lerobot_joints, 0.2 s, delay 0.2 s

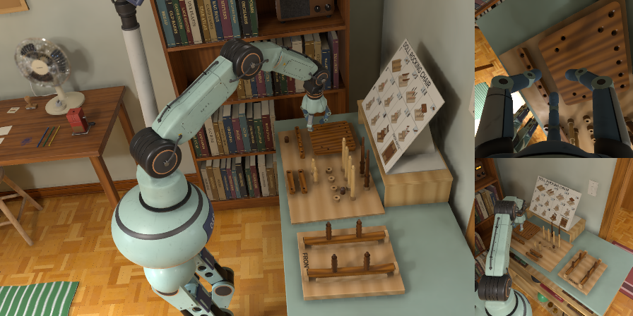R joints -37 55 70 12 47 81, 488 434 104, -4 21 -98, 61 -77 -19, 45, tips 0 -31 146, 26 15 146, -26 15 146. Torso joints 320. Base. Camera 379 -1042 1165, -11 77 -63, 99 2 -15
{"j1.pos": -37.1, "j2.pos": 54.9, "j3.pos": 69.9, "j4.pos": 11.6, "j5.pos": 47.3, "j6.pos": 81.3, "grip.pos": 31, "thumb_x.pos": 0.0, "thumb_y.pos": -31.0, "thumb_z.pos": 146.5, "index_x.pos": 25.7, "index_y.pos": 14.8, "index_z.pos": 146.4, "middle_x.pos": -26.3, "middle_y.pos": 15.3, "middle_z.pos": 146.2, "t1.pos": 320.0, "forward.pos": 0.0, "left.pos": 0.0, "turn_left.pos": 0.0}

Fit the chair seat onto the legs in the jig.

{"j1.pos": -33.4, "j2.pos": 58.6, "j3.pos": 61.1, "j4.pos": 18.5, "j5.pos": 48.8, "j6.pos": 104.5, "grip.pos": 32, "thumb_x.pos": 0.0, "thumb_y.pos": -31.1, "thumb_z.pos": 146.7, "index_x.pos": 26.1, "index_y.pos": 14.9, "index_z.pos": 146.5, "middle_x.pos": -26.3, "middle_y.pos": 15.4, "middle_z.pos": 146.1, "t1.pos": 320.0, "forward.pos": 0.0, "left.pos": 0.0, "turn_left.pos": 0.0}
